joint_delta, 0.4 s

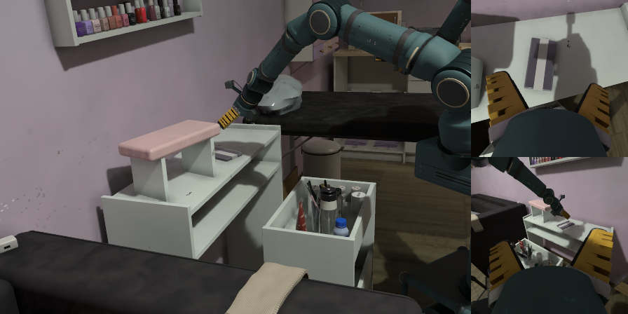R joints 4 33 -7 117 86 70 19, 537 -67 1077, 28 96 -7, 95 -27 13, 87. L joints 9 56 -12 70 136 -12 39, 774 382 906, 61 20 -76, 30 -95 0, 87. Torso joints 106. Camera -609 1130 1307, 84 -45 -32, -49 -87 -6

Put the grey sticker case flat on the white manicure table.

done
